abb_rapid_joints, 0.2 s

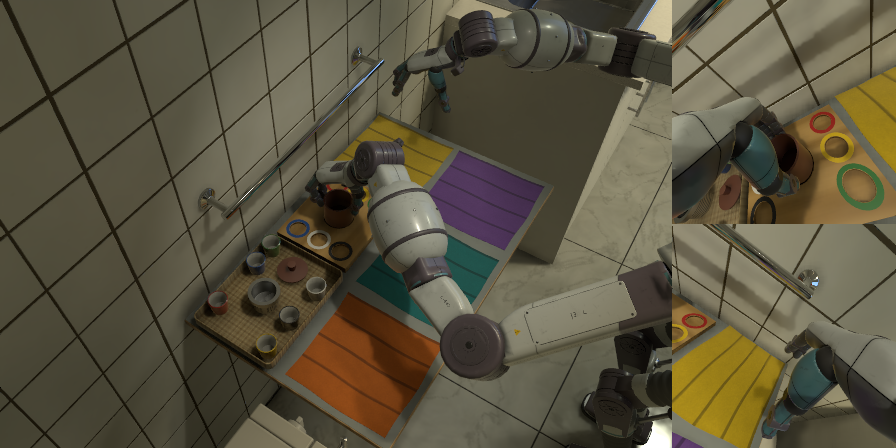R joints 85 37 -52 99 -141 84 -134, 834 -159 166, 0 0 -100, 100 0 0, 119, tips 21 -14 152, 30 130 154, 6 130 155. L joints 79 35 -51 90 34 -75 44, 876 194 76, 1 0 -100, -100 -5 -1, 66, tips 21 -11 153, 29 -99 155, 6 -97 155. Torso joints 445. Base. Camera 310 1066 1278, 35 -52 -78, -85 -52 -2
T_ROB_R: MoveAbsJ [84.8,37.5,-52.3,99.4,-140.5,84.0,-133.7], vmax, fine, tool0;
T_ROB_R: g_MoveTo 119.0;
T_ROB_R: Set_thumb [21.3,-13.6,151.9];
T_ROB_R: Set_index [29.9,129.6,153.6];
T_ROB_R: Set_middle [5.7,130.2,154.5];
T_ROB_L: MoveAbsJ [79.1,35.4,-50.9,89.7,33.8,-75.4,43.5], vmax, fine, tool0;
T_ROB_L: g_MoveTo 66.1;
T_ROB_L: Set_thumb [20.6,-11.5,153.1];
T_ROB_L: Set_index [29.4,-98.8,154.5];
T_ROB_L: Set_middle [5.8,-97.1,154.5];
Set_torso [444.7];
Set_base [0.0,0.0,0.0];

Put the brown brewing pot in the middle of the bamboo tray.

T_ROB_L: MoveAbsJ [78.9,35.4,-50.9,89.6,33.6,-75.1,43.6], vmax, fine, tool0;
T_ROB_L: g_MoveTo 51.5;
T_ROB_L: Set_thumb [20.8,-26.4,152.2];
T_ROB_L: Set_index [29.9,-89.1,153.5];
T_ROB_L: Set_middle [6.0,-91.3,153.5];
Set_base [0.0,0.1,0.0];
